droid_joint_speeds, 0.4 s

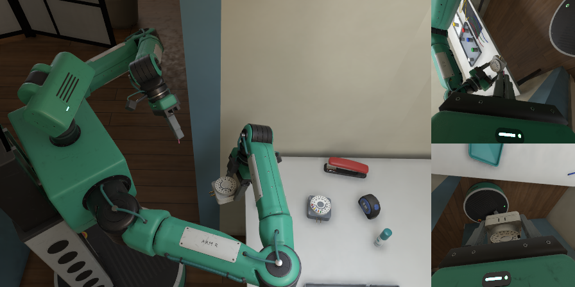R joints 96 57 -91 120 -66 104 84, 413 -268 135, -40 -4 -92, -29 -94 17, 74. L joints 84 15 -56 131 -94 82 -62, 333 -97 285, 4 -67 -74, -4 74 -67, 1. Torso joints 533. Camera 32 -734 1214, 33 48 -82, 82 -57 -1

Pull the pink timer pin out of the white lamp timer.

[-0.12, 0.14, 0.00, -0.16, -0.30, 0.16, -1.06, 0.42, -0.18, -0.06, -0.08, 0.05, -0.40, -0.16, 0.72, 1.00, 0.000]
